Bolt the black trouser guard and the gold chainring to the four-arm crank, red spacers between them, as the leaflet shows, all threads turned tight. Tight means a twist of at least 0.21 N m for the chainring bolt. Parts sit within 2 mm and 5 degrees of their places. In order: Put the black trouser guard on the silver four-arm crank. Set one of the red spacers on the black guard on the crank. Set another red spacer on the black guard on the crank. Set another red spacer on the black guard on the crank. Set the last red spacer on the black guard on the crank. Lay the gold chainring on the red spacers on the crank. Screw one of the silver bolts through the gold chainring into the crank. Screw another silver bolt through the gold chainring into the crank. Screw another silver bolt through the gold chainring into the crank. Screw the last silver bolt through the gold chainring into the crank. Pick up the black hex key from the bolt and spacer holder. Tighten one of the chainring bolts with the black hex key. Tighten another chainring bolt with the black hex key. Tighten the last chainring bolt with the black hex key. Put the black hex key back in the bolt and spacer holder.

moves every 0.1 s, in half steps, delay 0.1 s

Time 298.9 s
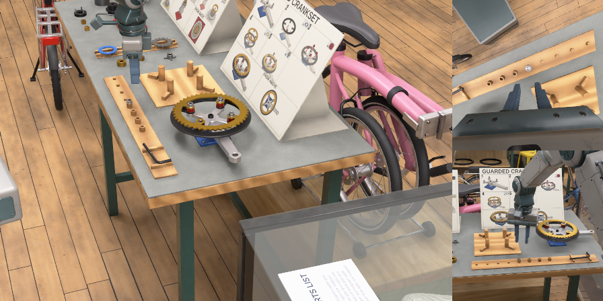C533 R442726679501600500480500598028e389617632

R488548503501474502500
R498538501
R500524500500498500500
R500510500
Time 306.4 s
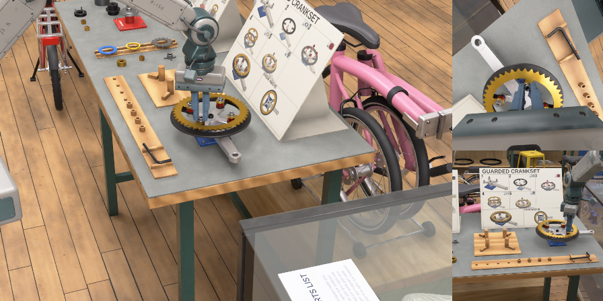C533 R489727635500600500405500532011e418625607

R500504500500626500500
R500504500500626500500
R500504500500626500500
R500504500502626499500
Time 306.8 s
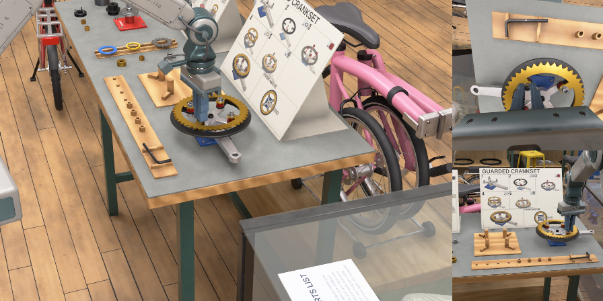C533 R489727635500600500466500594011e416625614

R500502500502626499500
R500502500500626500500
R500502500500626500500
R500502500502626499500
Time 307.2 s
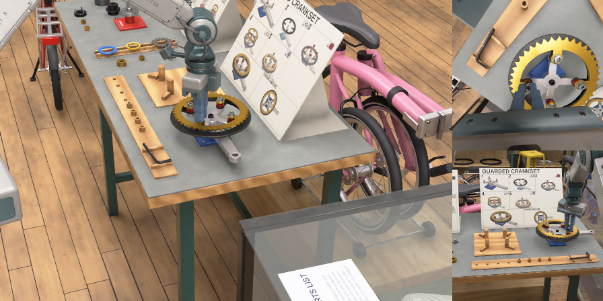C533 R489727635500600500553500585011e413626621

R500502500502624499500
R500502500500624500500
R500502500500624500500
R500502500500624500500
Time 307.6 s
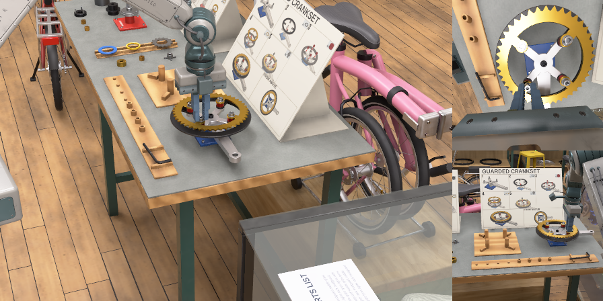C533 R489727635500600500599500512011e411628628

R500502500500624500500
R500502500499626498500
R500502500499626498500e488522546
R500500500500616500500
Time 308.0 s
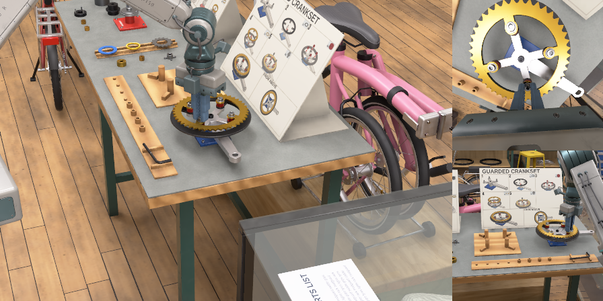C533 R489727635500600500571500429011e409632636

R500500500500574500500
hold
R500500500499506498500
hold
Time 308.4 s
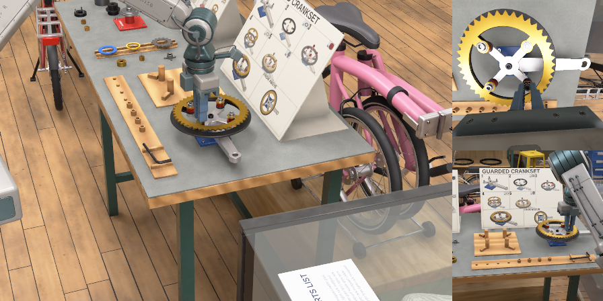C533 R489727635500600500544500410011e408634639

hold
R500500500500498500511
hold
hold
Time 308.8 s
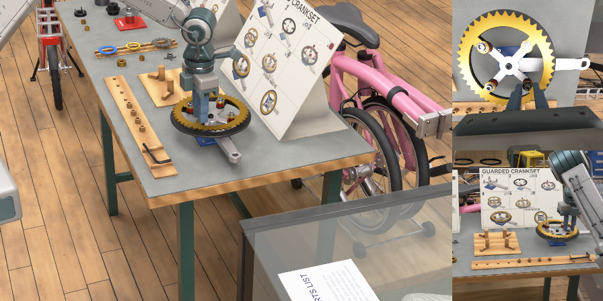C533 R489727635500600500544500410022e408634639

hold
R500500500500492500500
R500500500500452500500
R500500500500406500500
R499500498500380500500
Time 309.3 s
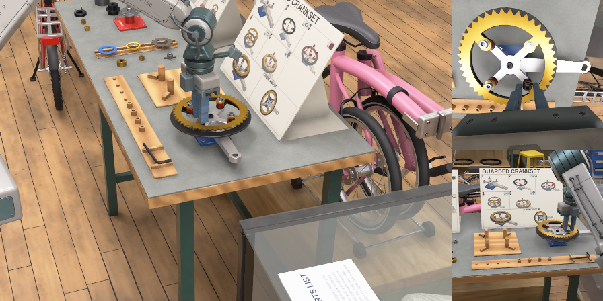C533 R488727635500600500563500423022e409632636

R500500500498376501500
R500500500498376501500
R502498499498376501500
R501498497501376502500
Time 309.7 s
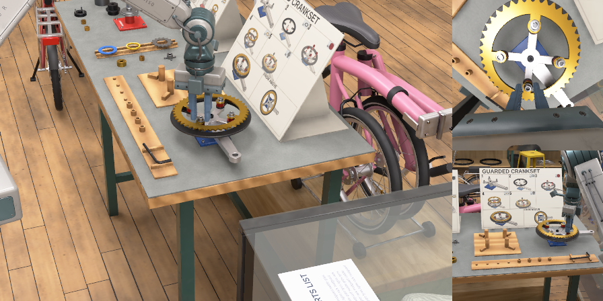C533 R488727635500600500600500501022e411628628

R500498500501376502500
R500500500500376500500
R498500501500376500500
R500500500500376500500
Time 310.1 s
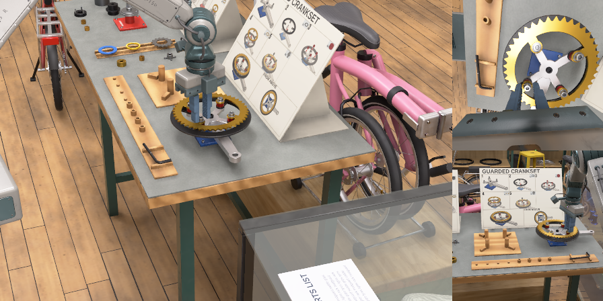C533 R489727635500600500562500579022e413626620

R500500500498376501500
R500500500498376501500
R500500500500376500500
R499500498500376500500e509498470
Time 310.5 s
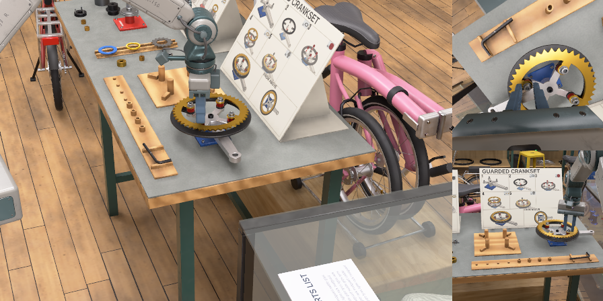C533 R489727635500600500477500597022e416625613

R499500498500376500500
R500500500498376501500
R500498500498376501500
R500500500501376502500
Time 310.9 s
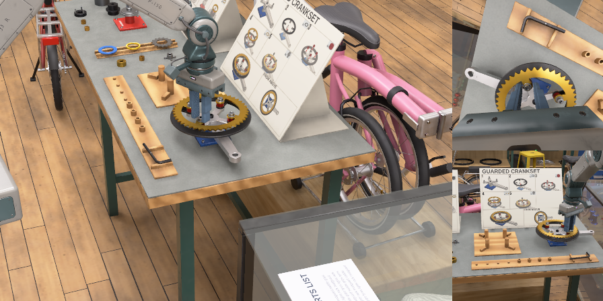C533 R489727635500600500410500543022e418625607

R500500500501376502500
R500500500500376500500
R500500500500374500500
R498500501500374500500
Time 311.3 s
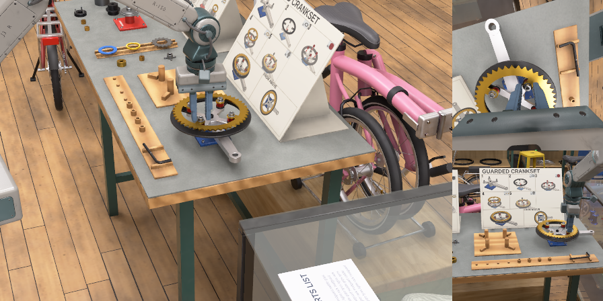C533 R489727635500600500410500456022e421626600

R500500500500376500500
R500500500500376500500
R500500500500376500500
R500498500500376500500
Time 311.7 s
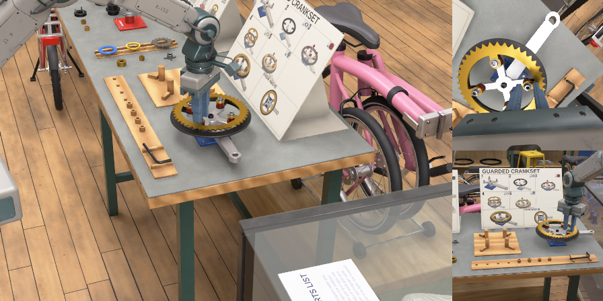C533 R489727635500600499479500402022e424627592

R500500500500384500500
R500500500501426502500
R500500500501472502500
hold
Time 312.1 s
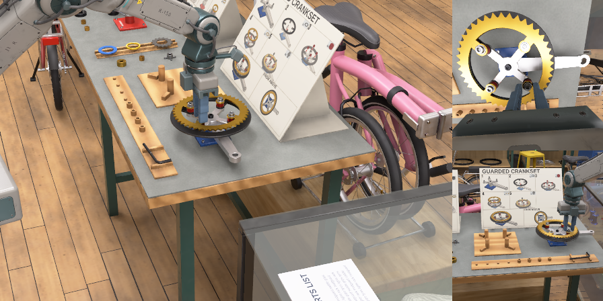C533 R489726635500600500543500410022e426629588

hold
R500500500500500500478
hold
hold
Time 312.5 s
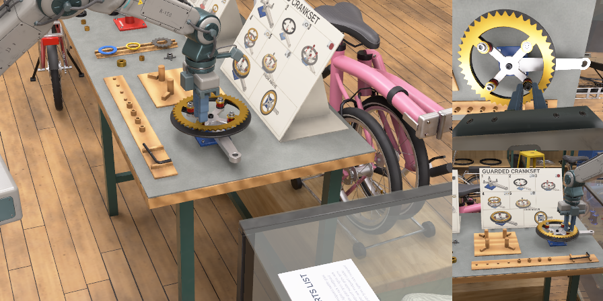C533 R489726635500600500544500410011e426629588

hold
R500500500502508499500
R500500500500550500500
R500500500500596500500
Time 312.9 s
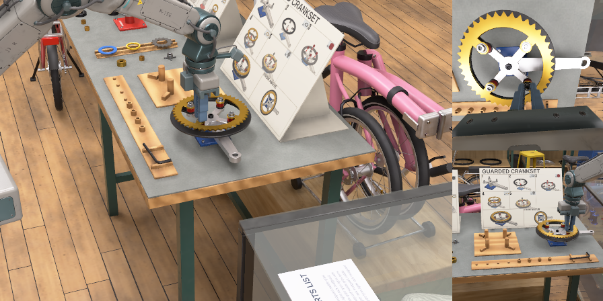C533 R489726635500600500531500405011e425629589

R500500500500620500500
R500500500500624500500
R500500500500624500500
R500500500498624501500
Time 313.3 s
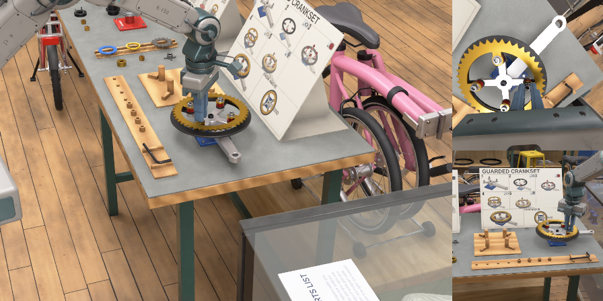C533 R489726635500600501447500415011e422626596

R500500500498624501500
R500500500500624500500
R500500500500624500500
R500500500500624500500
